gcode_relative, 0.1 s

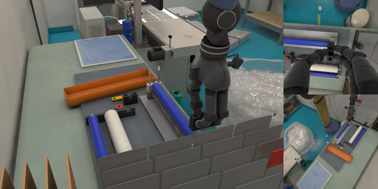R 634 -330 1039, 0 -5 -100, 17 98 -5, 14, tips 0 -19 176, 15 18 177, -15 18 177. Base. Camera 1008 55 1442, -39 -74 -54, -88 47 -2

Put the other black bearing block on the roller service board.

G91 G1 X1.0 Y-3.0 Z11.7 A-0.1 B0.4 C1.0 S0.3
